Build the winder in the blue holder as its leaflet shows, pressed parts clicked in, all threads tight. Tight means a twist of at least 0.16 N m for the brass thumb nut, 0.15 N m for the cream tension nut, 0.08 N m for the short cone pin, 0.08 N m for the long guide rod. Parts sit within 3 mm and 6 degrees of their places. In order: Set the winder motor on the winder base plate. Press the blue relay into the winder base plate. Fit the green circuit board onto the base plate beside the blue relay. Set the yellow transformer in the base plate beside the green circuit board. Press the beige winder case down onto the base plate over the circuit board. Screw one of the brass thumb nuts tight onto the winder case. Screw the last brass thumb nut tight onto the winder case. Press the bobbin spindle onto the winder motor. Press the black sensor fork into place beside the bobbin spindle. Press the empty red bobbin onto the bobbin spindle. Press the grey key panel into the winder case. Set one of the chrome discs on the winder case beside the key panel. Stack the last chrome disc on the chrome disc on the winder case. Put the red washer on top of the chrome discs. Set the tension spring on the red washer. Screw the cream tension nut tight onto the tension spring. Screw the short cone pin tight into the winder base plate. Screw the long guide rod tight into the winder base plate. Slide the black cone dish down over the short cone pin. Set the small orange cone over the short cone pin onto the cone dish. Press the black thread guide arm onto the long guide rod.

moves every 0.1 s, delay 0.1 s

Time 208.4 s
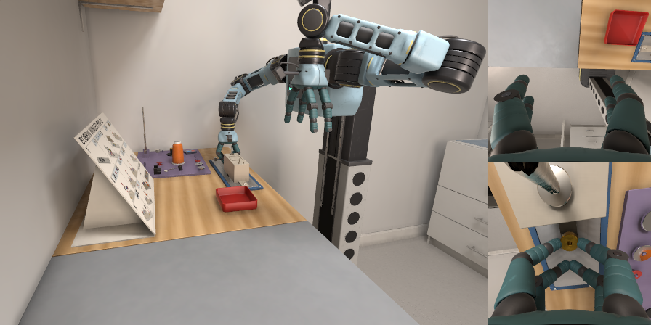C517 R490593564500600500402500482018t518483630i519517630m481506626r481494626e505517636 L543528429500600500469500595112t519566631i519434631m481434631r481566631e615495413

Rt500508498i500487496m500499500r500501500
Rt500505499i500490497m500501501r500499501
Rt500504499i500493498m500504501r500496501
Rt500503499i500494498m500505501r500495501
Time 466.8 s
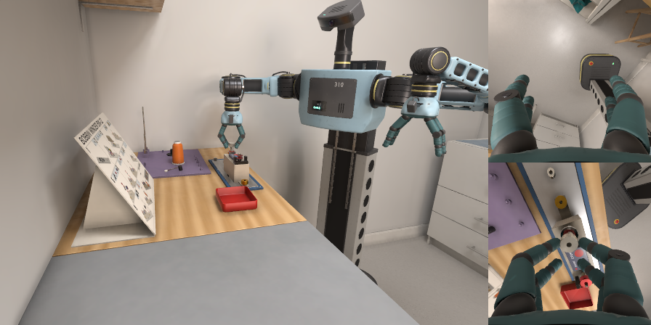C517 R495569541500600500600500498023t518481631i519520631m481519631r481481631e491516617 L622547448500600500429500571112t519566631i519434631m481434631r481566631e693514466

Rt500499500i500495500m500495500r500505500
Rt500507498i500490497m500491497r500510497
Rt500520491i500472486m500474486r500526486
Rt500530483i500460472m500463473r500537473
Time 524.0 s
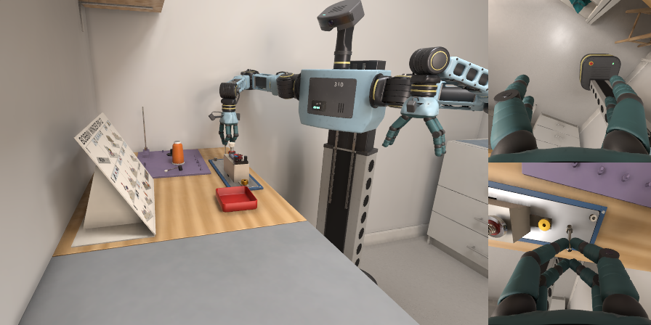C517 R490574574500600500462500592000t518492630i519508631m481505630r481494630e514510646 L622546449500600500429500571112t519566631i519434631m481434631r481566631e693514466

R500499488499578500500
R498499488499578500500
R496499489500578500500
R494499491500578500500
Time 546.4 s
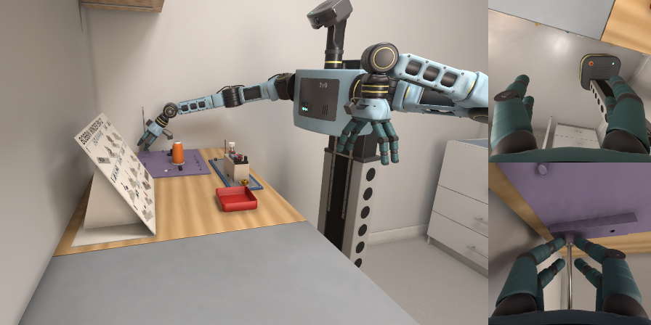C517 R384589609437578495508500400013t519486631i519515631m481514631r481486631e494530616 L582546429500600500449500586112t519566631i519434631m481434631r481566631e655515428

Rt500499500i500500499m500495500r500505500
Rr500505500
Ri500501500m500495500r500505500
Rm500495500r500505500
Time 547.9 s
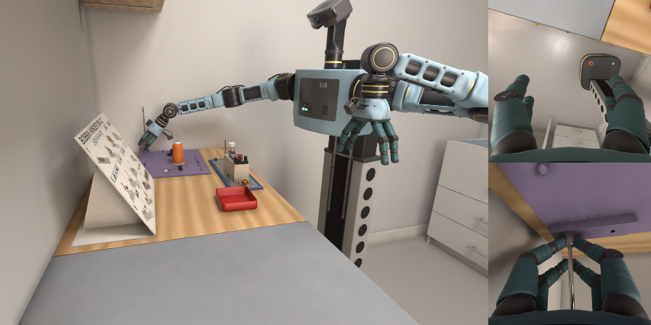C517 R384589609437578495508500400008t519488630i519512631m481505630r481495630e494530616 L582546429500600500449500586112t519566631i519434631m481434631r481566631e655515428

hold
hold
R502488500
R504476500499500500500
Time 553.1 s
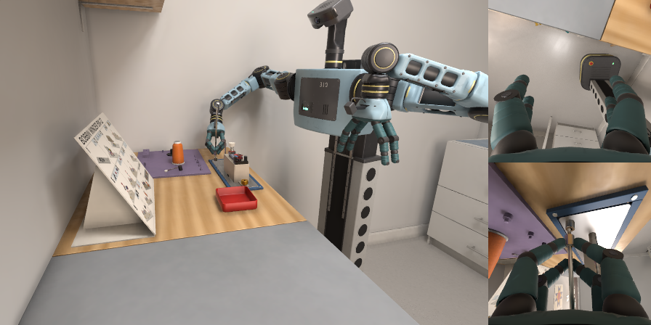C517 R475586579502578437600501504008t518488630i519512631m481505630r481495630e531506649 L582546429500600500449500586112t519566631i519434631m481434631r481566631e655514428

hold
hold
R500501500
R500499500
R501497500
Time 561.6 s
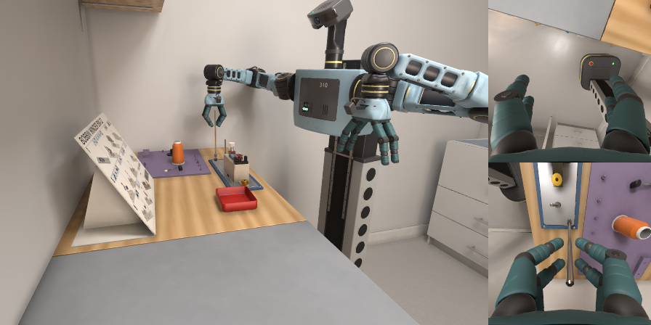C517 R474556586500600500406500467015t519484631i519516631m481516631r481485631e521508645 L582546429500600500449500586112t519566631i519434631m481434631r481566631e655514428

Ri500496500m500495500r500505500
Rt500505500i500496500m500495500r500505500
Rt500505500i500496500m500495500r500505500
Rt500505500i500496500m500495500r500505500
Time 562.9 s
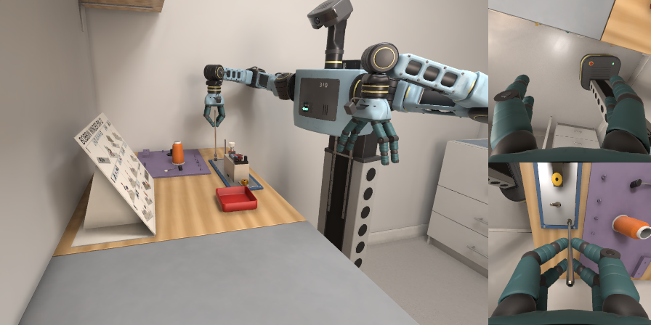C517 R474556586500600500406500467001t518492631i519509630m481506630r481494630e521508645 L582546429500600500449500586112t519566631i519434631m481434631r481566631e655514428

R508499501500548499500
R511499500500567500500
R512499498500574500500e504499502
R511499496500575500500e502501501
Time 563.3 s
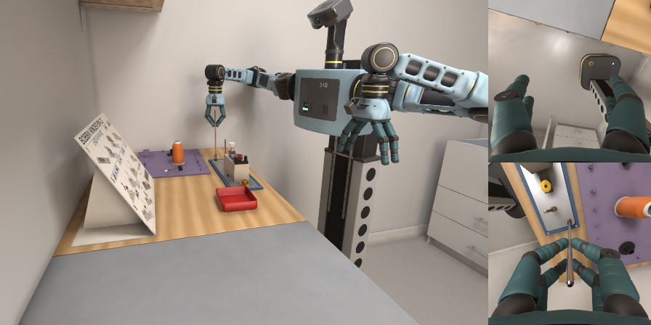C517 R475556586500600500400500506000t518492631i519509630m481506630r481494630e522507646 L582546429500600500449500586112t519566631i519434631m481434631r481566631e655514428

R510499494500576500500
R509499492500576500500
R507499490500576500500
R505499489500576500500
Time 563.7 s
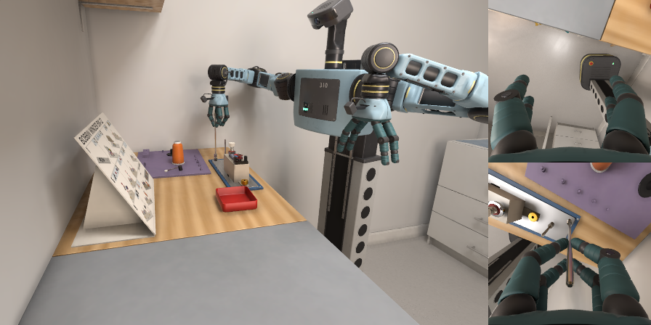C517 R479556584500600501439500579000t518492631i519509630m481506630r481494630e523507646 L582546429500600500449500586112t519566631i519434631m481434631r481566631e655515428

R503499489500576500500
R500499489500576501500
R498499489500576501500
R495499490500575501500
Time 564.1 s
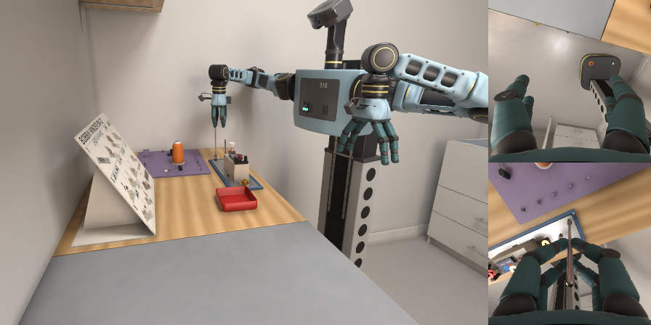C517 R480556580501600500520499598001t518492631i519509631m481506630r481494630e520508644 L582546429500600500449500586112t519566631i519434631m481434631r481566631e655515428

R493499491500575500500
R492499493500576500500
R491499495500576500500
R490499498500576501500
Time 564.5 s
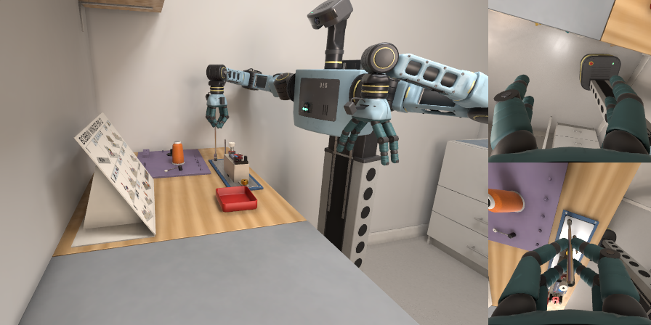C517 R477556577501600500587499549001t518492631i519509631m481506630r481494630e516511642 L582546429500600500449500586112t519566631i519434631m481434631r481566631e655515428

R489499500500575501500
R490499503500576501500
R490499505500576500500
R492499507500576500500
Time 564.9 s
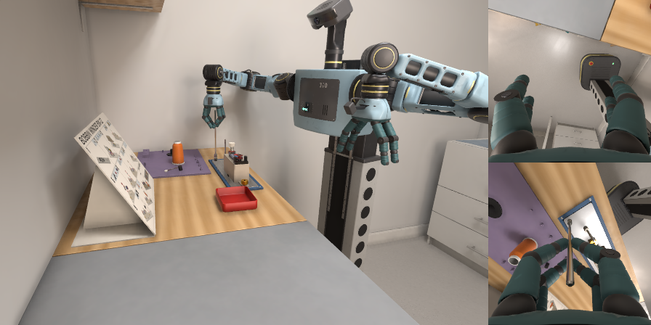C517 R473556577500600500594500466001t518492631i519509631m481506630r481494630e514512641 L582546429500600500449500586112t519566631i519434631m481434631r481566631e655515428

R493499509500575500500
R496499510500575500500
R498498510500568500500t501508497i499489495m500489495r500511495
R500498504500528500500t500503499i500496499m500496499r500504499
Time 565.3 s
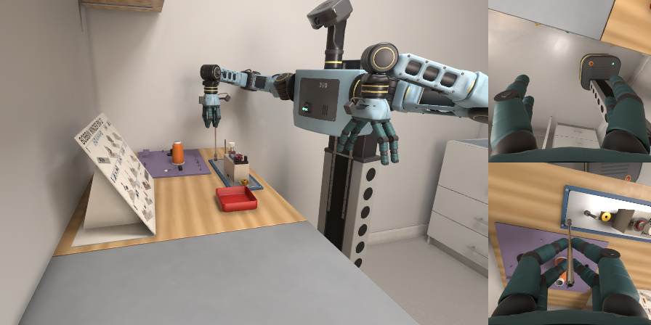C517 R471557580500600500536500407000t518492631i519509631m481506630r481494630e515511641 L582546429500600500449500586112t519566631i519434631m481434631r481566631e655515428

R502499497500481500500t500499500i500501500m500501500r500499500
R504499491500443500500t500497500i500503500m500503500r500497500
R507499490500427500500t500495499i500505499m500505499r500495499
R509499491500423500500t500495500i500506500m500506500r500494500
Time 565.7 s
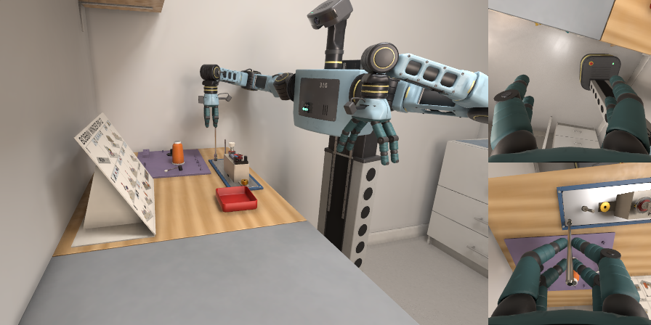C517 R471556580500600500532500405005t518490631i519511631m481508631r481493631e515511641 L582546429500600500449500586112t519566631i519434631m481434631r481566631e655515428

R511499493500422500500i500503500m500506500r500494500
R512500496500422500500m500504501r500496501
R513500498500422500500
R513500501500422500500
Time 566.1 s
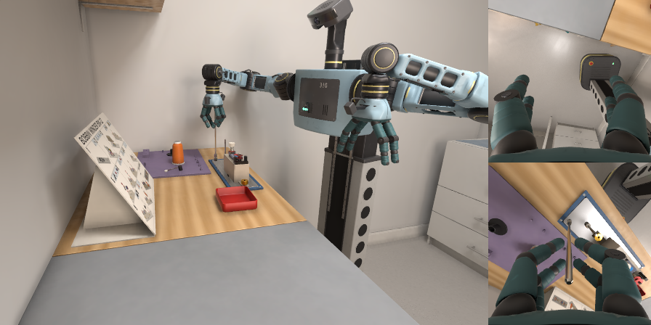C517 R474556577500600500593500464014t518485631i519515631m481514631r481487631e514512641 L582546429500600500449500586112t519566631i519434631m481434631r481566631e655515428

R513499503500422500500e507496506
R512499506500422500500e509495507
R510499508500422500500e511496508
R508500510500422500500e512495508
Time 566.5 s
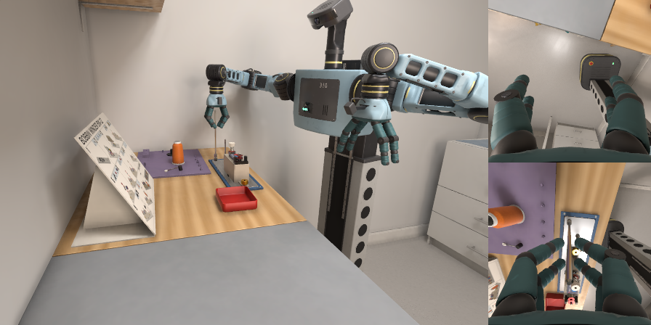C517 R477556577500600501587500549014t518485631i519515631m481514631r481486631e516510642 L582547429500600500449500586112t519566631i519434631m481434631r481566631e655515428

R506500511500422500500
R503500512500422500500
R501499513500422499500
R499499513500422499500
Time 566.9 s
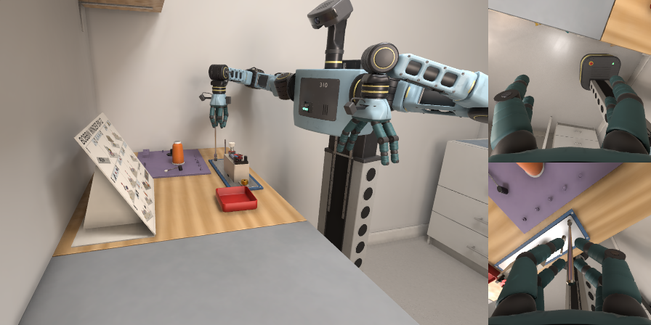C517 R479556580500600500517500599014t518485631i519515631m481514631r481486631e520509645 L582547429500600500449500586112t519566631i519434631m481434631r481566631e655514428

R496499512500422499500
R493500510500422500500
R491500508500422500500
R490500506500422500500
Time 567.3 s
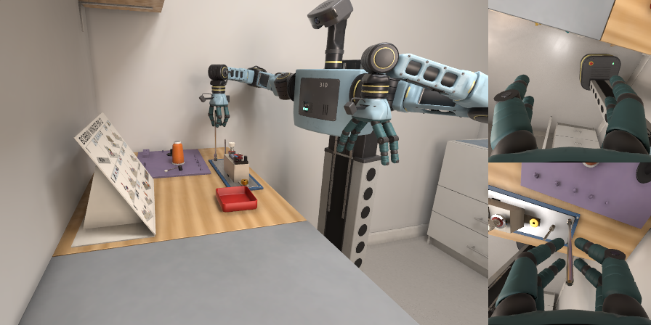C517 R478556584500600500435500576014t518485631i519515631m481514631r481486631e523507646 L582546429500600500449500586112t519566631i519434631m481434631r481566631e655514428

R489499504500422500500t500506500i500496500m500495500r500505500
R489499501500422500500
R490499499500430500500t500506500i500496501m500495500r500505500
R497500499500471500500t500504500i500496501m500494500r500505500e496505499
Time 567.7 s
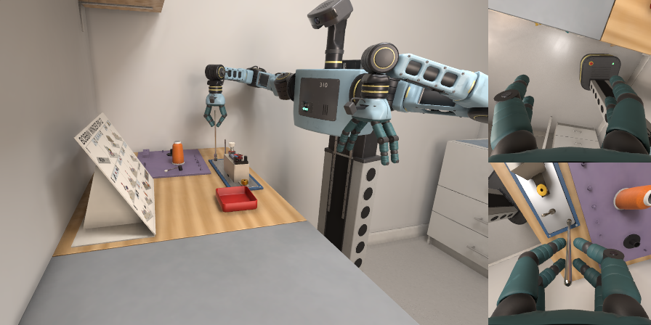C517 R475556586500600501400500497007t518489632i519512631m481512631r481489631e522507645 L582546429500600500449500586112t519566631i519434631m481434631r481566631e655514428

R504500501500518500500t500501499i500495500m500495500r500505500
R509500502500556500500i500494500m500495500r500505500
R512500501500572500500t500505498i500496498m500497498r500503498
R513500499500577500500t500509497i500491495m500491495r500509495
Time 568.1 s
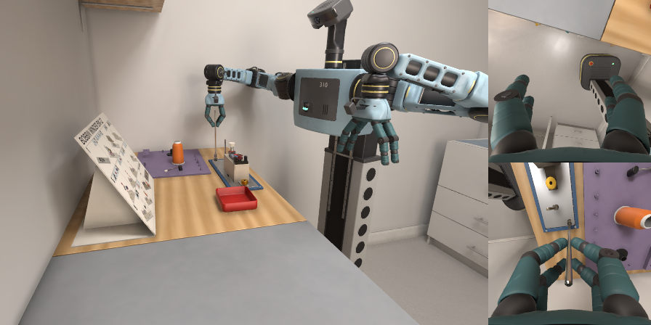C517 R475556585500600500400500491003t518490631i519509632m481507632r481493632e521508645 L582546429500600500449500586112t519566631i519434631m481434631r481566631e655514428

R513499496500578501500t500513495i500485492m500485492r500514492
R511499493500579501500t501512495i500483491m500485492r500515492
R509499492500579500500
R506499490500578500500
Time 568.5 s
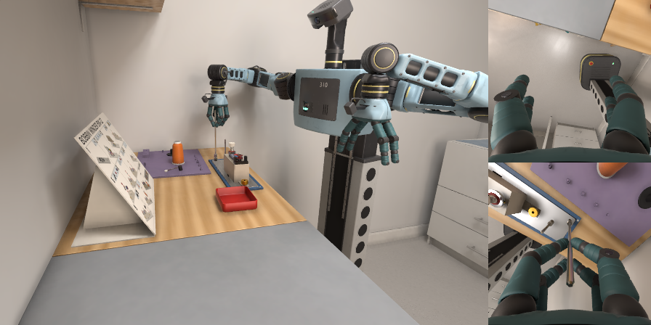C517 R478556584500600501430500571000t518492631i519509631m481505631r481494630e523507646 L582547429500600500449500586112t519566631i519434631m481434631r481566631e655514428

R504499489500578500500t500511495e491508497
R501499488500578500500
R500499489500574501500
R499499492500554500500
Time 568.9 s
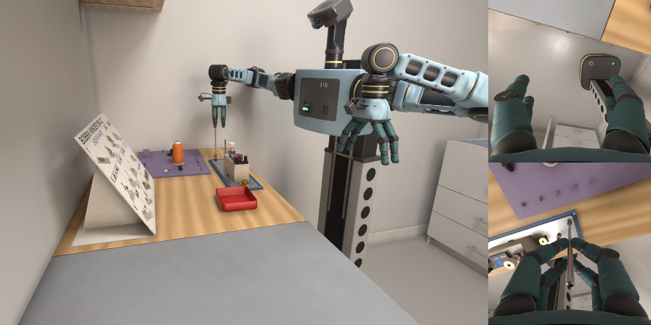C517 R479556581500600500510499599000t518492631i519509631m481505630r481494630e520508645 L582547429500600500449500586112t519566631i519434631m481434631r481566631e655514428

R500499496
hold
Rt501509496i500485493m500488494r500512494
R502499500500501501500t501506498i500490496m500493497r500507497
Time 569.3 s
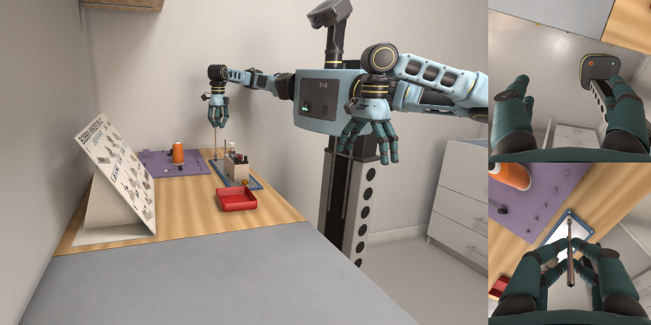C517 R479556579501600500554499584000t518492631i519509631m481505630r481494630e518510643 L582546429500600500449500586112t519566631i519434631m481434631r481566631e655515428

Rt500505498i500492496m500494497r500505497
Rt500505498
hold
R500499499500513500500i500491496
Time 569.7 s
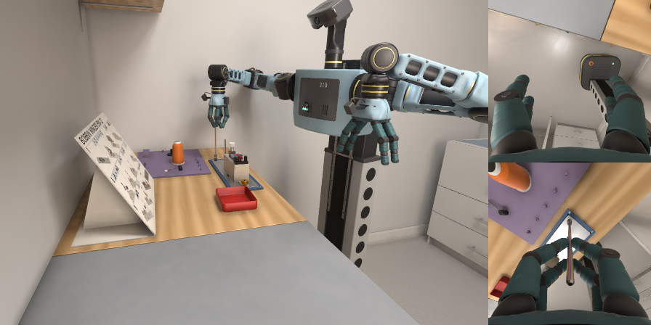C517 R479556579500600500555500583001t518492631i519509631m481506630r481493630e518510644 L582546429500600500449500586112t519566631i519434631m481434631r481566631e655515428

R498499497500536500500
R495499495499558500500
R492499494500572500500
R491499496500576500500t500507497i500490496m500493497r500508497
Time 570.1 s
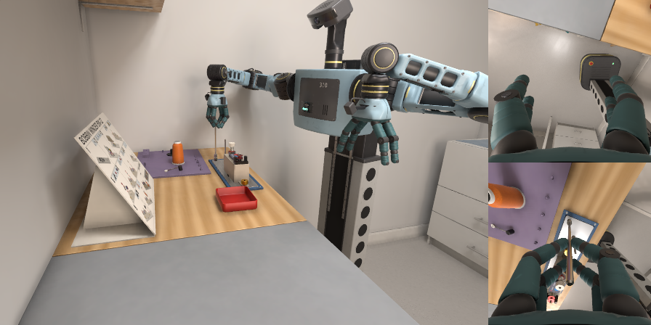C517 R478556577500600500584500555001t518491631i519509631m481505630r481493630e517510643 L582547429500600500449500586112t519566631i519434631m481434631r481566631e655515428

R490499498500578500500t500508497i500488495m500491496r500510496
R490499501500578500500t500509496i500487494m500489495r500511495
R490499503500578500500t500510496i500485493m500488494r500512494
R490499506500578500500t501511495i500484492m500486493r500514493
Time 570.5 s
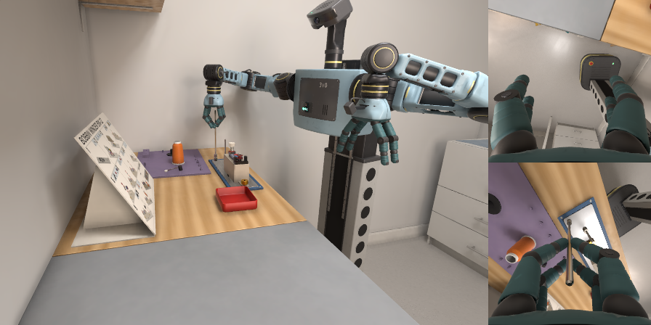C517 R474556577500600500596500471001t518491631i519508631m481505630r481494630e514512641 L582546429500600500449500586112t519566631i519434631m481434631r481566631e655515428

R492499508500578500500t501512495
R494499510500578500500i500484492
R496499511500578500500r500514493
R498499510500565500500
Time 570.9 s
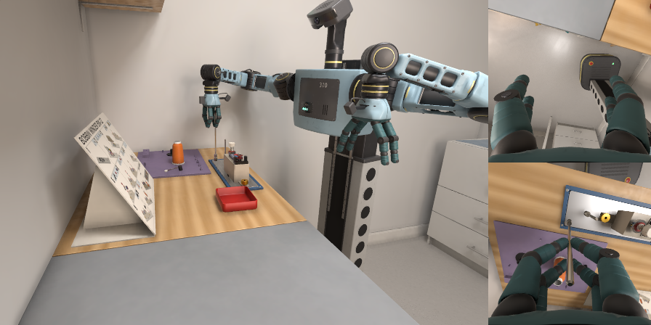C517 R471556580500600499538499408000t519492631i519508631m481505630r481494630e515511642 L582546429500600500449500586112t519566631i519434631m481434631r481566631e655515428

R500499506500542500500
hold
R501499501
Rt500508497i500488495m500491496r500510496
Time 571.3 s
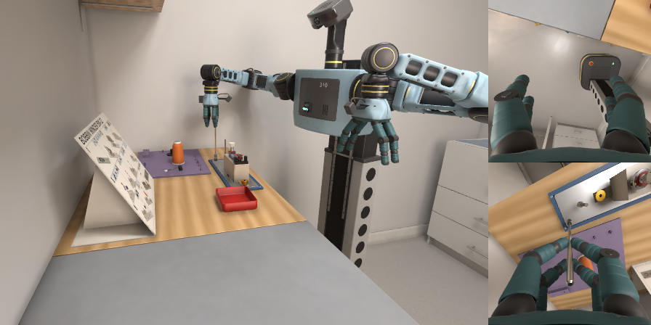C517 R471556582500600500491500400000t519492631i519508631m481505630r481494630e516510643 L582546429500600500449500586112t519566631i519434631m481434631r481566631e655515428

Rt500505498i500492497m500495498r500506498
R501499499500496500500t500504498i500494497m500496498r500504498
R501499496501476500500t500502499i500498499m500498499r500502499
R502499492501452500500t500499500i500501500m500501500r500499500
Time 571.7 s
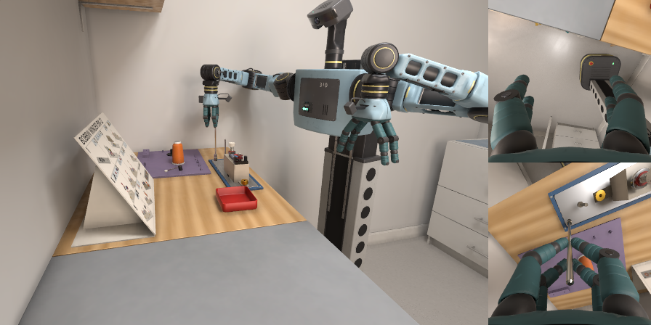C517 R471556581500600500493500400002t518491632i519509631m481506631r481493630e516510643 L582546429500600500449500586112t519566631i519434631m481434631r481566631e655514428

R504499490501433500500t500497500i500503500m500503500r500497500
R507499490500425500500t500495500i500505500m500505500r500495500
R509499491500423500500t500495499i500505499m500506500r500494500
R511499493500422500500m500506500
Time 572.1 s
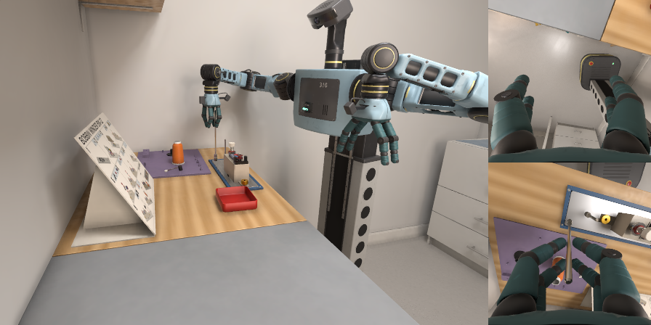C517 R471556578500600500561500420009t519487632i519513631m481510631r481490631e514512641 L582547429500600500449500586112t519566631i519434631m481434631r481566631e655514428

R512499496500422500500t500499500i500501500
R513500498500422500500r500498500
R513500501500422500500
R513500503500422500500
